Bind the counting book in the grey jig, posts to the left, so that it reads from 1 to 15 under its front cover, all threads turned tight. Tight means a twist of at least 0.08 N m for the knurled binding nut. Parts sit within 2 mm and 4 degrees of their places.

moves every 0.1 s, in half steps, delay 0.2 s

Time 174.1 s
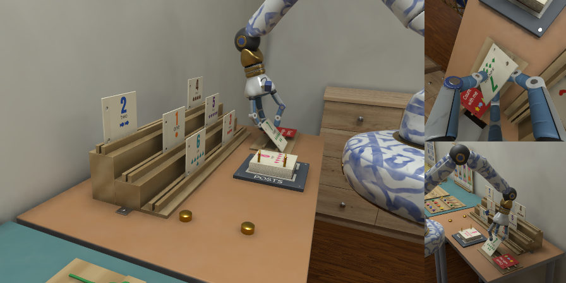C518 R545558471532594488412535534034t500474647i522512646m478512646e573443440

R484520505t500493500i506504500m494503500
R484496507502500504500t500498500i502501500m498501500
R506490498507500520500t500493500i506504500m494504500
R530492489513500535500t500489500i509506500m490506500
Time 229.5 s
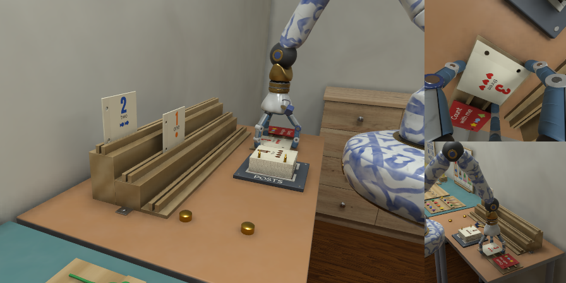C518 R551569469500600500406500535113t500436646i557532646m444532646e583437441

Rt500502501i489495501m510495501
hold
Ri490496501
R498488492
R491454470
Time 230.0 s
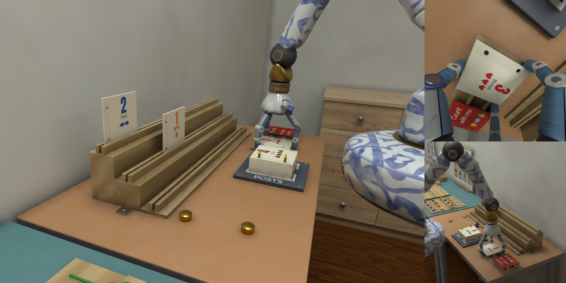C518 R551569469500600500406500535112t500435647i556531646m444531647e583437441

R484430443
R482436409500500498500e517452431
R479456387
R479474375m510497501
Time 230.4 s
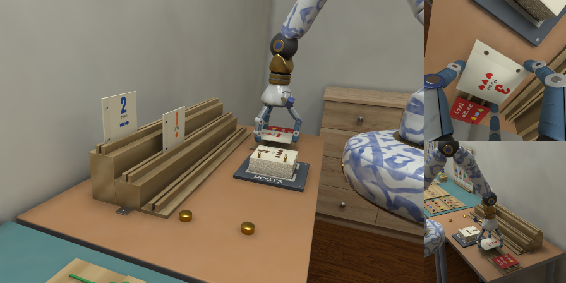C518 R549561463500600500406499535112t500435647i556531646m444530647e586431433

R479486377498502498500
R484492397
R489496424498500498500
R494498458
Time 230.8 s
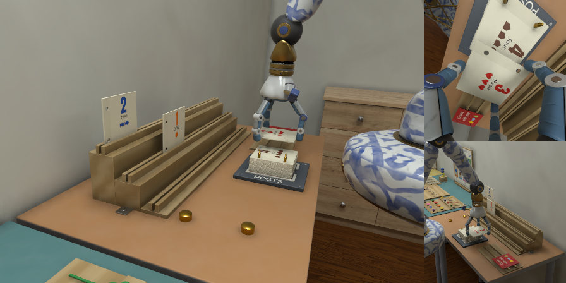C518 R543553435501600501407501536112t500435647i556531646m444530647e586423416

R495498484
R498500496
R500500498
hold
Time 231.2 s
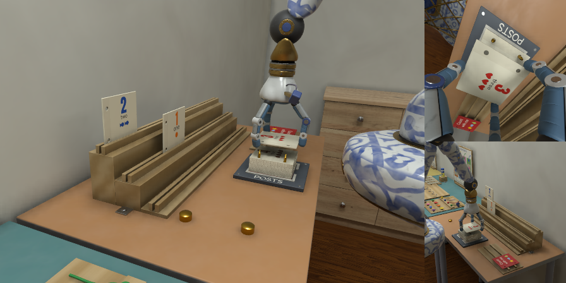C518 R542553427502600500407501536112t500435647i556531646m444530647e585422413

hold
hold
R496506490m510498501
R491512480
R493516482
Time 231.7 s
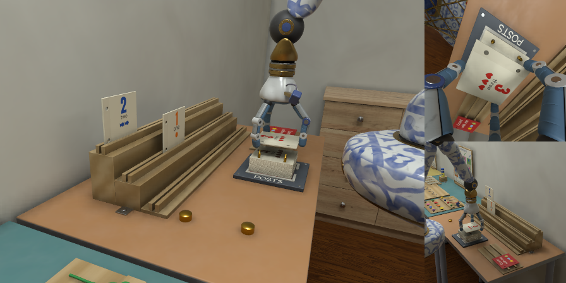C518 R542553426502600500407501536112t500435647i556531646m444530647e585422413

R496518488m510497501
R498518494
R500516498i490497501
R500512500
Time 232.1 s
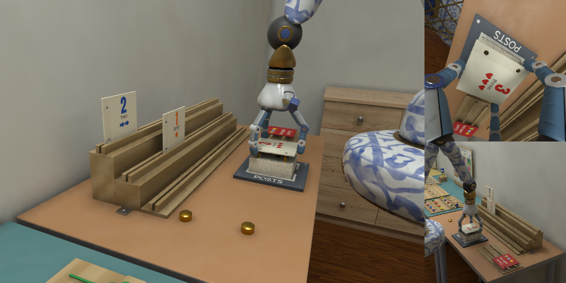C518 R541557423502600500407502536112t500435647i556531646m444531647e582424413

hold
hold
hold
R500504500
R500510500t500502501i492498501m508498501
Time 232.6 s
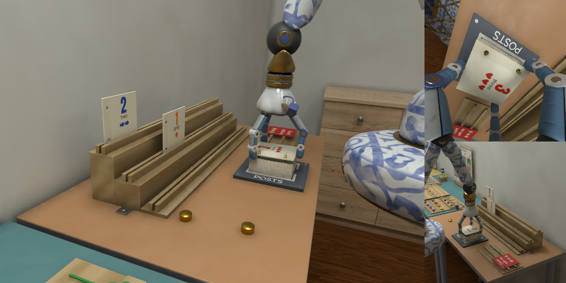C518 R541559423502600500407502536112t500435647i556531646m444531647e579425414

R500508500t500501500i497499500m503499500
R500504500t500499500i501500500m499500500
Ri501501500m499501500
Rt500498500i502501500m499501500
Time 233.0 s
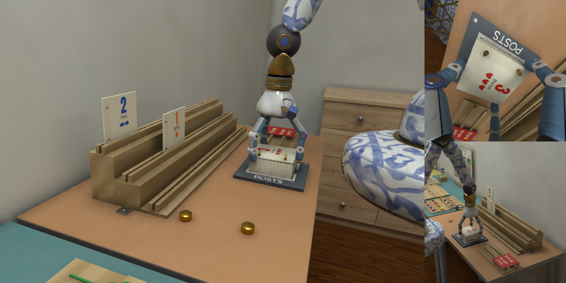C518 R541560423502600500407501536114t500434647i557531646m444531647e578426415

Rt500497500i502501500m498501500
Rt500496500i503502500m497502500
Ri503502500m497502500
R498492500i502502500m498502500
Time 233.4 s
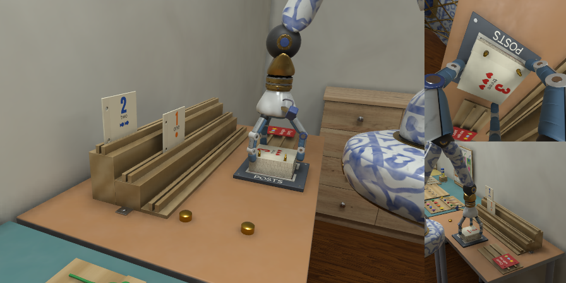C518 R541560423502600500407502536120t500431647i559533646m441532647e578426415

R490462496
R476432491t500506499i496499500m503499500
R449416480t500512499i491496500m508496500
R427414471t500511499i489494500m510495500
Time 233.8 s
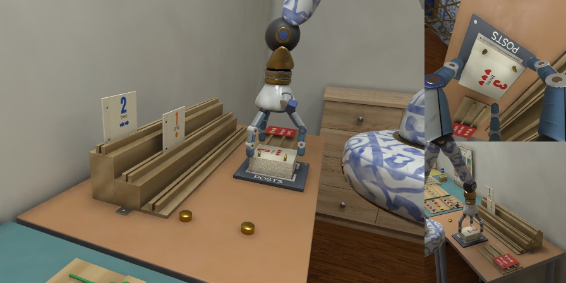C518 R539555422502600500407501536123t500430647i561534646m440534647e580425413

R415418465t500508500i489494500m510495500
R410422464i489494500m510494500
R402432462t500504500i489494500m510494500
R396446458t500505500i489494500m510494500
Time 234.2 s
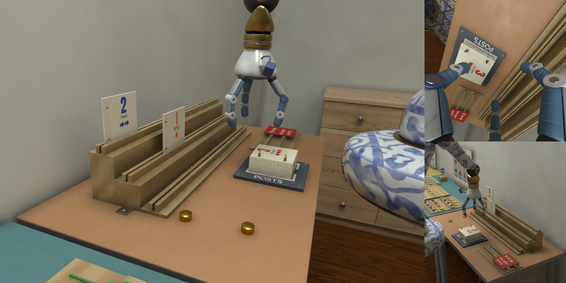C518 R523537416502600500407502536097t500443646i549528646m451528647e584421408

R390462456t500507500i489494500m510494500
R388472454498502502500t500508500i490494500m510494500
R386474453t500510500i490494500m511494500
R386474455500500504500t500512500i490494500m511494500
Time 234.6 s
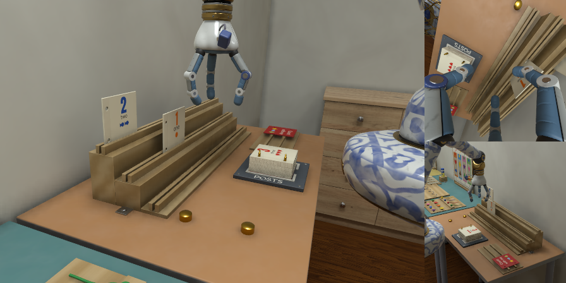C518 R500526408502600500407502536073t500449647i535521646m463521647e574426407

R386476455t500512500i490494500m511494500
R390478456t500512500i490494500m511494500
R398482462t500512500i496498500m505497500
R413492470t500512500i496498500m505497500
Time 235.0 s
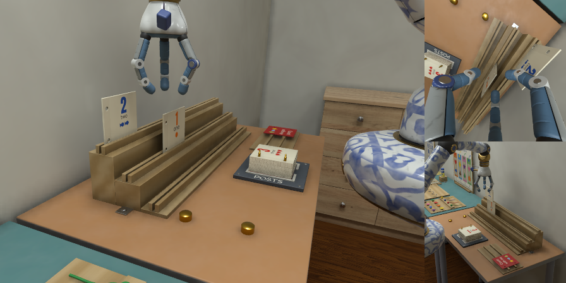C518 R475521398501600500407501536045t500464647i524514647m476514647e557439404

R439506484t500501500i497498499m503498499
R464516497t500503498i492495497m508495497
R484512503500502502500t500504500i499500500m501500500
Rt500504499i498499499m503499499
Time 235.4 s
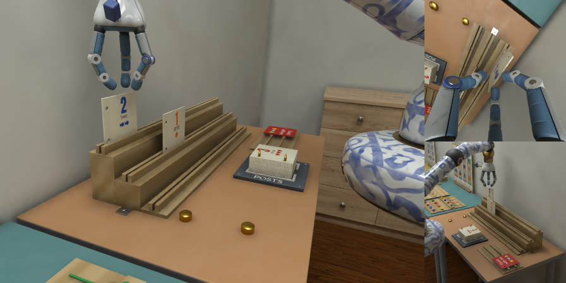C518 R459520393501600500407501536030t500474647i518510646m482510646e541459398

Rt500506499i496498498m505497498
Rt500502501i502501501m498501501
R498506500t500501500i499500500m501499500
R494526500500500502500t500501501i501500502m499501502
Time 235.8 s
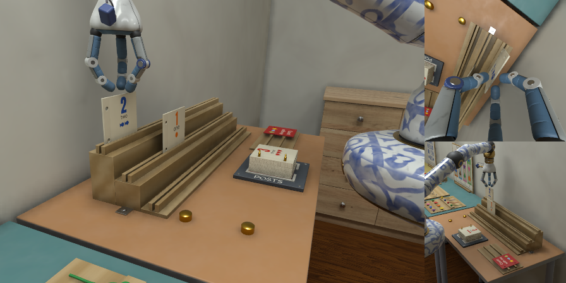C518 R458521393500600500407500536018t500480645i514508644m487508645e539462397

R492542500t500501500i500500501m501500500
R494532500t500504499i496497498m505497498
Rt500504500i497498500m503498500
R500502500
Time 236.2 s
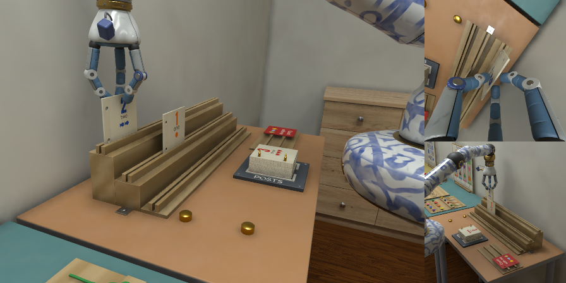C518 R457527393500600500407500536019t500481646i515509646m486509646e539463397

Rt500503501i499499502m501499502
Rt500504501i497499501m503498501
Rt500504500i496498500m504498500
Rt500505500i495497500m505497500
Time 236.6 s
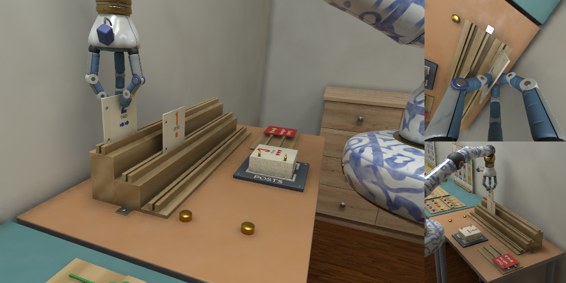C518 R457528393500600500407499536011t500486647i512507647m489506647e539464398

Rt500505500i495497500m505497500
R500494500t500500499i497498500m505497500
R502468500t500504498i496497497m504497497
R508440500t500508496i492495494m508494493
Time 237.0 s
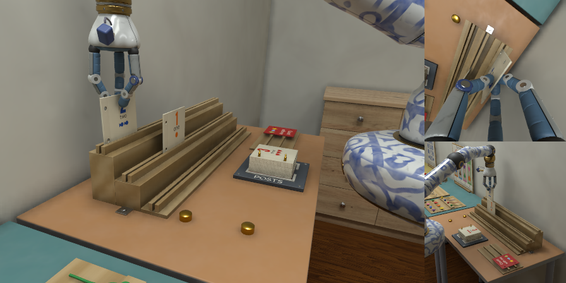C518 R457527393500600500407499536004t500488648i508505648m493505648e539464398

R526418501498500496500t500511495i488493492m512493491
R544418508498500494500m511493492
R567448525498500494500t500510495
R586482539498498494500i489493493
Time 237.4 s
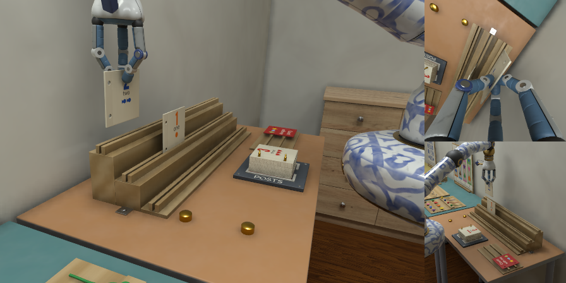C518 R460514393501600500407501536001t500490647i507504646m495504646e540460397

R598504552498498494500m511492493e584408547
R603520560498500494500e582424543
R603530564500500494500e575440535
R599538566500500494500e567454527
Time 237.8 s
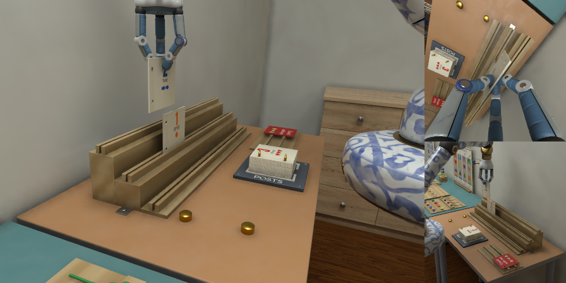C518 R479511402504600498407505536000t500490647i506504646m495504646e555440405

R597542570498500494500
R597542572498500494500
R595540572498500492500
R593536576498500490500
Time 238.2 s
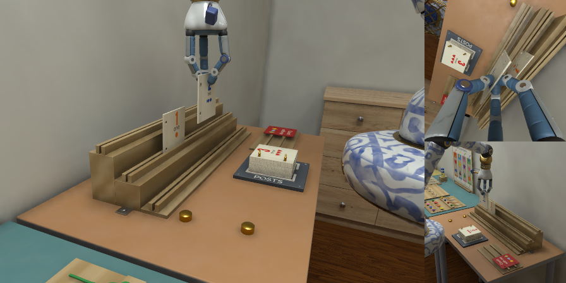C518 R504521419507600496407508536000t500490647i506504646m495504646e575427412

R589532582498500488500
R586530587497500486500
R582532591495500486500
R578536593495498486500
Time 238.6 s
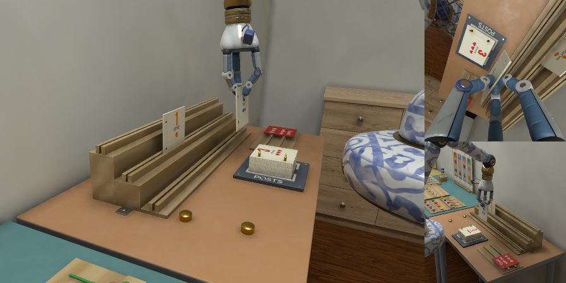C518 R522527434513599494408515536000t500490647i506504646m495504646e581425415

R574540595495498486500
R570544595497500484500
R566544591497500486500
R559542584498500488500
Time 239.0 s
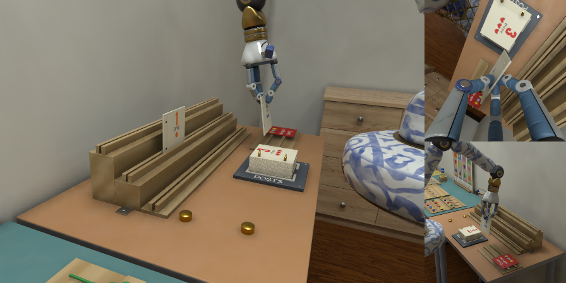C518 R539535454523597490410525534000t500490647i506504646m495504646e582427424

R542538558498500490500m512492492
R521530531
R506518510
R502506502
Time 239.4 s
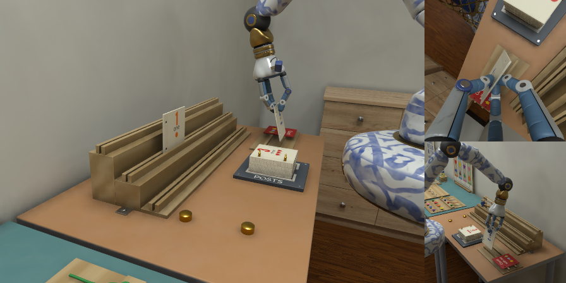C518 R551545469531594487412534534000t500490647i507504646m495504646e580435435

hold
hold
R498510500
R498522500500500498500
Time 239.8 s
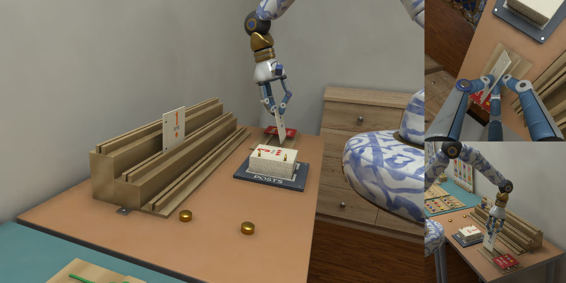C518 R551546469531594488412534534000t500490647i507504646m495504646e580435435

R500528500
R500526502500502498500t500507497i492495495m509494494
R500516500t500502499i497498498m503498498
Rt500499500i501500500m499500500
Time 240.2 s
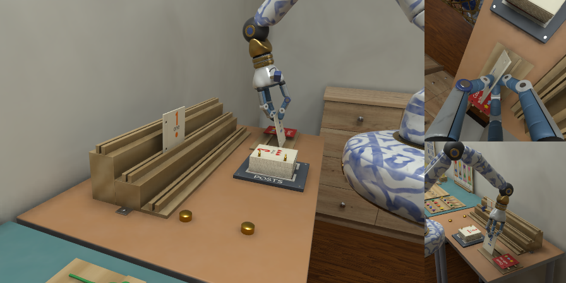C518 R551551469533594487413535534001t500490647i507504646m495504646e577438438

Rt500499500i501501500m499501500
Rt500499500i502501500m499501500
Rt500498500i502501500m498501500
Rt500495499i505503500m493503500
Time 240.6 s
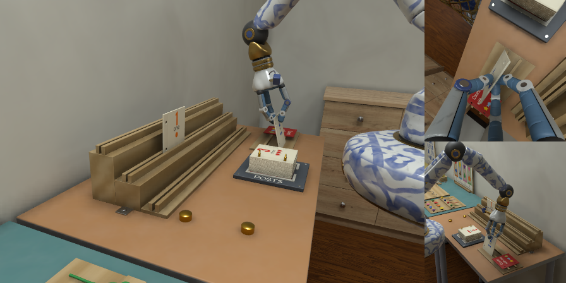C518 R551552469533594487413535535004t500488647i508505646m493505647e577438438

Rt500492499i508504500m490505500
Rt500494499m492504500
Rt500497500
R496502502t500498500i504502500m497501500
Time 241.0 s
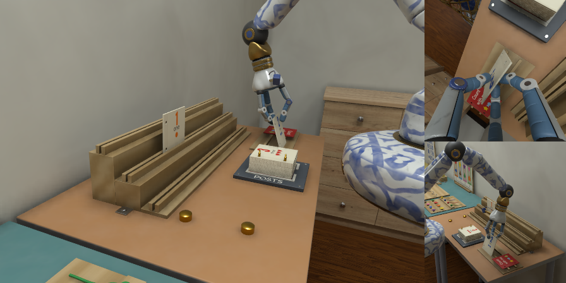C518 R551552469533594487413535534018t500481646i514508646m486509646e577438438

R484512507500498500500t500494500i507504500m494503500
R472526509500498502500t500497500i503502500m497501500
R472536509t500493500i506504500m493504500
R476540509t500497500i503502500m496502500
